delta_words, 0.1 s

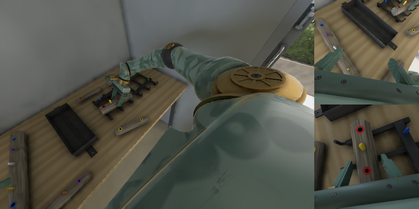R -248 537 447, -43 82 -39, -67 1 74, 66. L -511 411 32, 8 72 69, 99 0 -12, 110. Base. Head -53 52. Camera 601, 0 79 62, 100 0 0

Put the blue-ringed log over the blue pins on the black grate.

R right 1 up 13 tipaway 0 L left 8 away 4 tipnear 1 ccw 2 close 34 B500500500
